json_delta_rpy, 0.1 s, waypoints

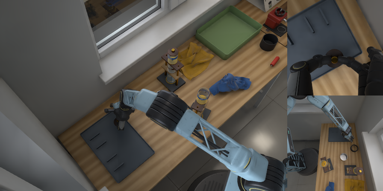R 819 -110 68, 27 16 -95, 53 -85 0, 15, tips 0 -22 157, 30 103 172, 0 17 160, -30 103 172. Camera 340 422 1564, 24 -43 -87, -91 -41 -5

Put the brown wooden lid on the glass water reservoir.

{"arm": {"position": {"x": -27.3, "y": -12.4, "z": 70.0}, "rotation": {"roll": 0.0, "pitch": 0.2, "yaw": -0.5}, "grip": 0.01, "thumb": {"thumb_x": 0.0, "thumb_y": 2.5, "thumb_z": -2.1}, "index": {"index_x": 0.0, "index_y": 0.2, "index_z": 0.3}, "middle": {"middle_x": 0.0, "middle_y": -5.5, "middle_z": -3.0}, "ring": {"ring_x": 0.0, "ring_y": 0.0, "ring_z": 0.3}}}
